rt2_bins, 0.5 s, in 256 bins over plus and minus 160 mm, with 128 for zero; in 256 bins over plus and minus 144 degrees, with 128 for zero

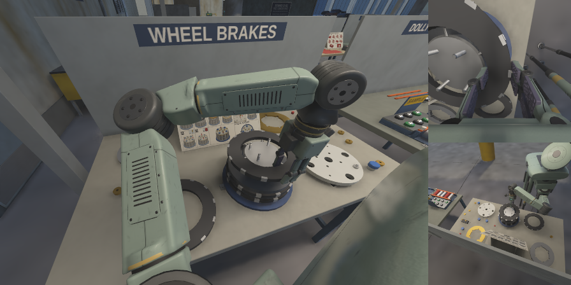R 350 -372 167, 7 1 -100, -96 28 -6, 44. Base. Head -34 40. Camera 227 -48 507, 63 -43 -64, -56 -83 0

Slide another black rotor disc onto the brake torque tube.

0 128 129 123 127 126 128 187 128 128 128 128 128
